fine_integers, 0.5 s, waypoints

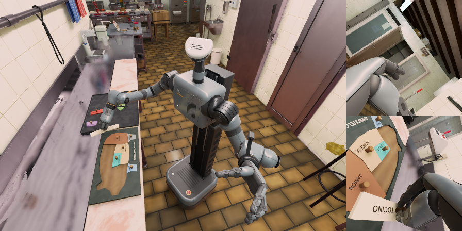R 552 -326 109, 41 -25 -88, 61 79 6, 6, tips 17 35 124, 24 57 124, 6 58 125, -14 43 57. L 396 504 436, 97 -18 17, -16 -98 -12, 96, tips 17 13 122, 29 -106 123, 6 -107 125, -18 -107 121. Base. Camera 638 558 874, -45 -60 -66, -80 60 -1
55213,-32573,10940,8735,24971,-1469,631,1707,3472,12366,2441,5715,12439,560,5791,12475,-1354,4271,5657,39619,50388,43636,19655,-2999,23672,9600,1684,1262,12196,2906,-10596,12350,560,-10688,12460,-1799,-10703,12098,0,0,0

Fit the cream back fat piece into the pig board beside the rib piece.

59683,-24928,10894,1234,26322,532,0,1725,4570,12045,2446,5264,12244,560,5106,12184,-1344,4275,5649,39618,50400,43634,19648,-2999,23671,9600,1683,1261,12197,2905,-10594,12350,560,-10686,12460,-1800,-10704,12098,0,-1,-1
